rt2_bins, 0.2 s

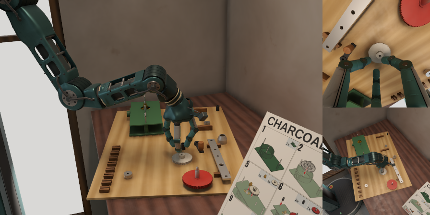R 508 -188 55, 0 0 -100, -99 -10 0, 30, tips 0 -23 153, 20 12 153, -20 12 152. Base. Camera 241 -1107 562, 21 91 -37, 97 -25 -5

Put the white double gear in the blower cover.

0 129 120 126 128 128 126 204 128 128 128 128 128 128 128 128 128 128 128 128
